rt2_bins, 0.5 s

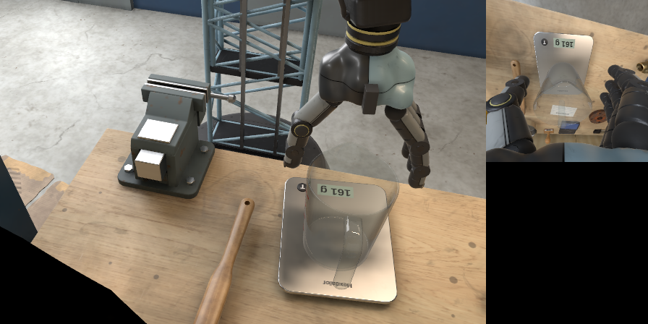R 667 287 151, 6 7 -100, -14 99 6, 147, tips 0 -84 176, 30 83 178, 0 86 178, -30 83 178. Camera 1168 244 633, -68 -16 -72, -24 97 2

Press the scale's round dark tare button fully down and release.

0 90 133 100 172 73 131 12 128 128 128 128 128 128 128 126 128 128 128 128
